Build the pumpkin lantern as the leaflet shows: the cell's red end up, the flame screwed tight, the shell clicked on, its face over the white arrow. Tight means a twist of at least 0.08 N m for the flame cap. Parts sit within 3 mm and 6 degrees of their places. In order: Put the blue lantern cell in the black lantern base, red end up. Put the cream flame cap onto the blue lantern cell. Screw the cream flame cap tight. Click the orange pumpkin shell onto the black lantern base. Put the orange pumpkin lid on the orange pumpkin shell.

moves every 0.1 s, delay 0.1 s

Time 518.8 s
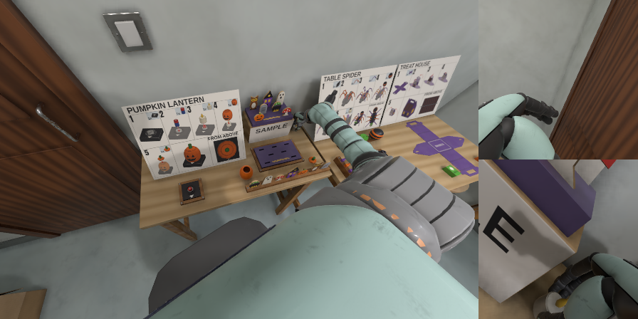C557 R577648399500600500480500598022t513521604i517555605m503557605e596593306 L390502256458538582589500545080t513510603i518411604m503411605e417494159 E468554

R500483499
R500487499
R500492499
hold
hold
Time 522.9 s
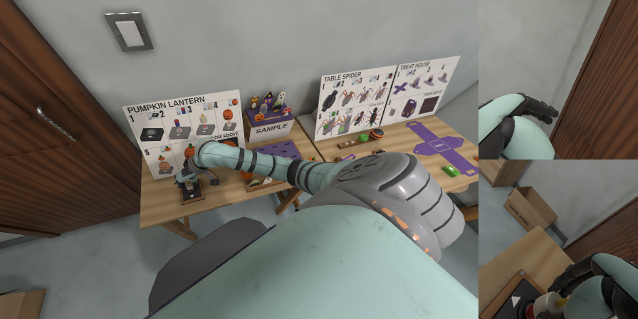C557 R457640312496600503403497477022t513522604i518555605m504557605e551610311 L390502256458538582589500545080t513510603i518411604m503411605e418494160 E468554

R500501499500499501500t501510498i499494499m500495498
hold
hold
Rt500511497i500494498
hold
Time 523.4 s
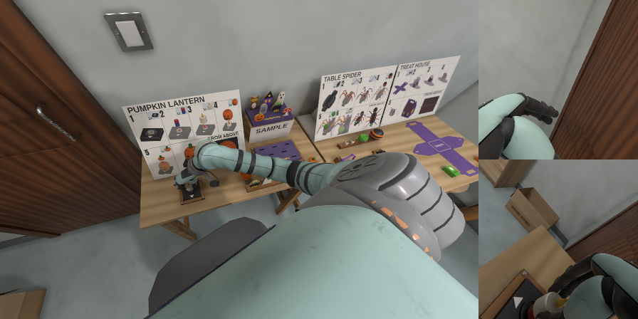C557 R456641311496600503403497475022t514521605i517555605m503556605e551611310 L390502256458538582589500545080t513510603i518411604m503411605e418494160 E468554

R502499500
hold
hold
hold
R500501500500500499500
R499504501500500498500
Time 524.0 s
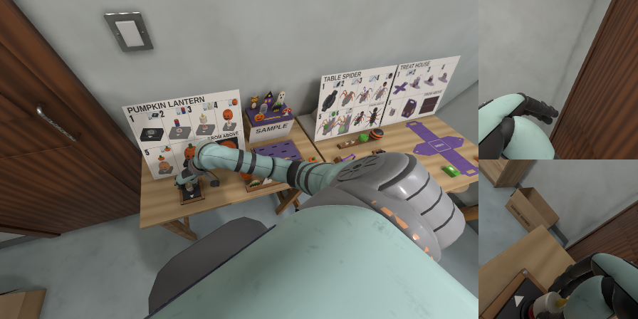C557 R456641311496600503403497475022t514521604i518555605m503556605e551611310 L390502256458538582589500545080t513510603i518411604m503411605e417494160 E468554

R500506500
R501506500
R501505500
R501504499
R501503499
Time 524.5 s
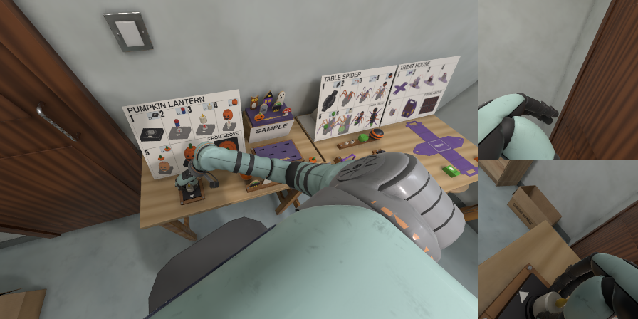C557 R456645312498600503403498475022t514521604i518555605m503556605e550611309 L390502256458538582589500545080t513510603i518411604m503411605e418494160 E468554

R501502499
Rt500512497
R501500500t500511498
hold
hold
R500500500499520501500t500517495i500490497m500493497e502512480
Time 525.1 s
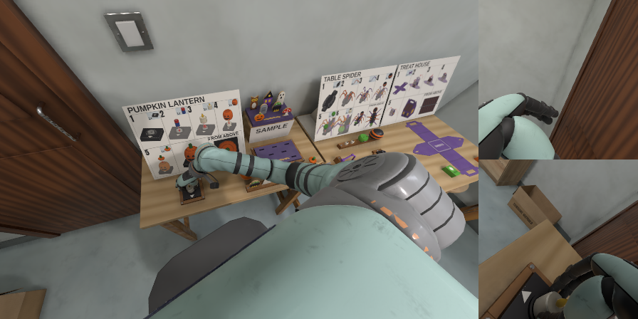C557 R456646312498600503403498475022t513521604i518555605m503556605e550611309 L390502256458538582589500545080t513510603i518411604m503411605e418494160 E468554

R499500500499541501500t501520493i500488496m500492497
R500499500499548501500t501521493
R500500500499548501500e490517456
R499500500499548501500e488508474
R499500501500548501500e484503487
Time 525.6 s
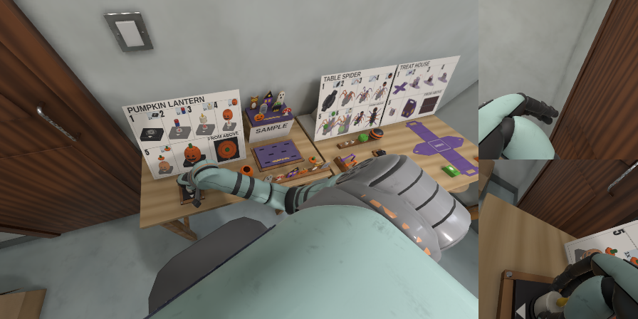C557 R455646312498600502412498548021t512522604i519554605m503556604e548620291 L390502256458538582589500545080t513510603i518411604m503411605e417494160 E468554

R500500502500548502500e476503482
R500500502500549502500e467505464
R500500501500549501500e462501463
R500500501500545501500t502516496i499491498m501494498e464495478
R500500501500527500500t501505499i499497499m500498499e478495494
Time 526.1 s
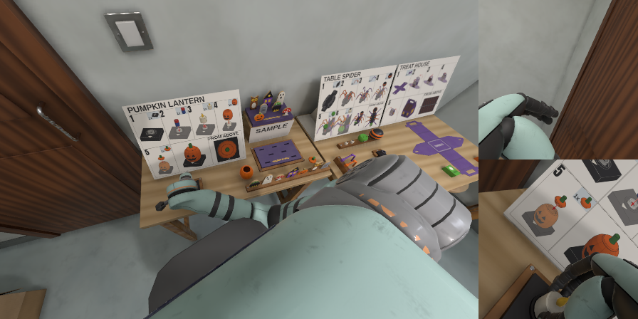C557 R455646313497600502484498599021t512522604i519554605m503556604e534622277 L390502256458538582589500545080t513510603i518411604m503411605e418494160 E468554

R501499501500509500500t500499500i500501500m500501500
Rt500499500i500501500e500500506
R501500500501496500500t500499500i500502500m500502500e505500515
R500499500501478500500t501498500i500502500m500502500e522497541
R501498499501458499500t501495500i500506500m500506500
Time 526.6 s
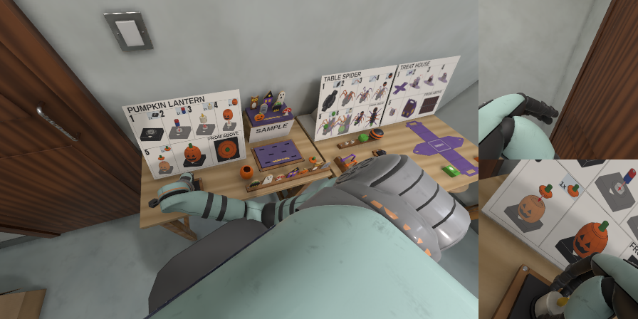C557 R455646313497600503492497600026t512519604i519557605m503558604e530620278 L391502256458538582589500545080t513510603i518411604m503411605e418494160 E468554

R502499499501449498500t501494500i500506500m500504501
R502499499500447499500t500497500
R502498499500447499500m501501500
R503498499500447498500i499501500m501501500
R502498499500447498500
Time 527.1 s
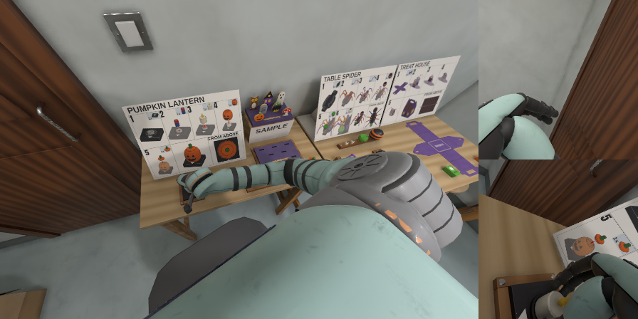C557 R455647312498600504414496551036t513515604i518563605m503563605e548610311 L390502256458538582589500545080t513510603i518411604m503411605e417494160 E468554

R502498499499447499500
R503497500499447499500
R503497501499447499500
R502497503500448499500
R500496503500449499500
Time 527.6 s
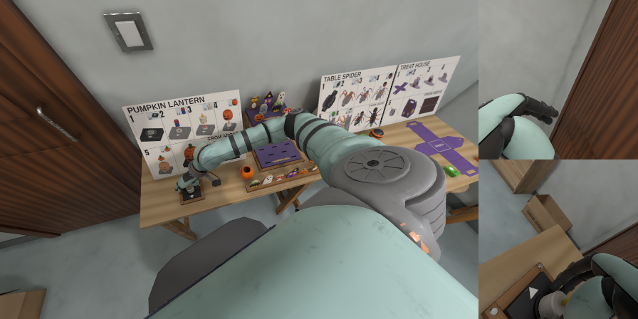C557 R457647311499600504411501454036t513515604i517563605m504564605e546582336 L390502256458538582589500545080t513510603i518411604m503411605e417494160 E468554

R499496501500448499500
R500496499500447499500
R501497499500446498500
R500497500501447498500
R499498500501447498500
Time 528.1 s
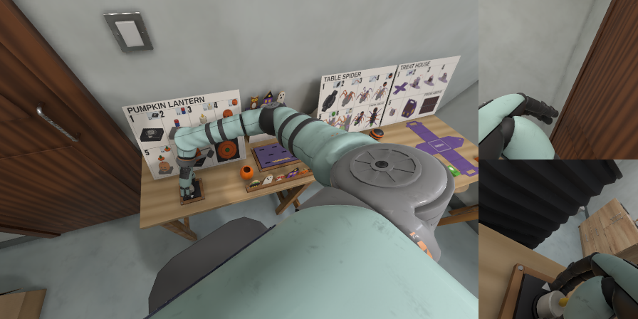C557 R457647312497600503490503401036t513515604i517563605m504564605e528577335 L391502256458538582589500545080t513510603i518411604m503411605e418494159 E468554

R499498500501447498500
R500497500502447498500
R500498500502447499500
R499498500502447499500
R499498500502447498500e475494483
